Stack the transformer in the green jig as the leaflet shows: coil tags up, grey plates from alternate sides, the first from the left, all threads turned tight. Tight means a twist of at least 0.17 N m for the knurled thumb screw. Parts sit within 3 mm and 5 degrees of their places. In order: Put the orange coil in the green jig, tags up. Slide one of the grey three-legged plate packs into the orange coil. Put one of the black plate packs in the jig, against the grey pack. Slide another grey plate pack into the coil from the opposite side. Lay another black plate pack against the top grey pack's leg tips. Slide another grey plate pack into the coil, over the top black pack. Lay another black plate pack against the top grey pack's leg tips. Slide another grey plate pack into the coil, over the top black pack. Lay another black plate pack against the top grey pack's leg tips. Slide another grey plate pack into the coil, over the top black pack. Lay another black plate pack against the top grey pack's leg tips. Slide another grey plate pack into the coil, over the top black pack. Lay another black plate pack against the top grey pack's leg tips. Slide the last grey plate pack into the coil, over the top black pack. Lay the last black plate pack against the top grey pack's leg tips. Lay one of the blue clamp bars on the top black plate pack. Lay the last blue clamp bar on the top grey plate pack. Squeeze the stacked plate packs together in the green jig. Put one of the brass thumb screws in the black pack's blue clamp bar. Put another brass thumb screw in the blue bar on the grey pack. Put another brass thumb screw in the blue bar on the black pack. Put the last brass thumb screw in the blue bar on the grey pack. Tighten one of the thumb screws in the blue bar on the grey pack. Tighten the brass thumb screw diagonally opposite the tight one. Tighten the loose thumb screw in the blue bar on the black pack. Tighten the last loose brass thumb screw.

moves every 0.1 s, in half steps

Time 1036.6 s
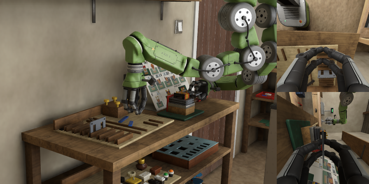C513 R576611739441501420499400499000t519494645i518508646m482508646r482494646e648586725 L502601608500600500441500419000t519507645i518494646m482493646r482506646e573562625

hold
Lm500503498
hold
R500500500
hold
R503500501
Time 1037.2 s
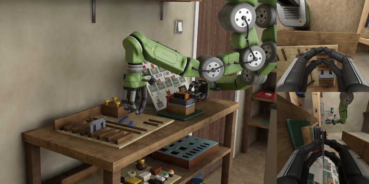C513 R576612739441501420499400499000t519494645i518508646m482508646r482494646e648586726 L501601608500600500441500419000t519507645i518494646m482493645r482506646e573562625

hold
hold
hold
R500498496
R499500494
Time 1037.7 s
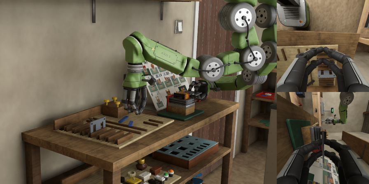C513 R575612739441501420499400499000t519494645i518508646m482508646r482494646e648586726 L501601608500600500441500419000t519507645i518494646m482493645r482506646e573562625

R496500493
R494500492503500501500
R494500492
R495500491t499527483r500540468
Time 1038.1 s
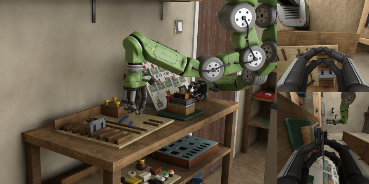C513 R574612737441502420499400498000t519494645i518508646m482508646r482494646e648586725 L501601608500600500441500419000t519507645i518494646m482493645r482506646e573562625

R495500491
R495500491
R495500491
R495500491
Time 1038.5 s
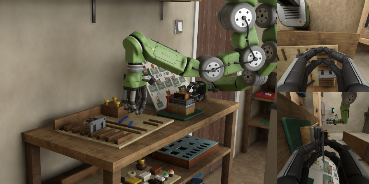C513 R572612735441502419499400498000t518494645i518508646m482508646r482494646e648587724 L501601608500600500441500419000t519507645i518494646m482493645r482506646e573562625

R494500492
R494498492
R495498491
R495498491
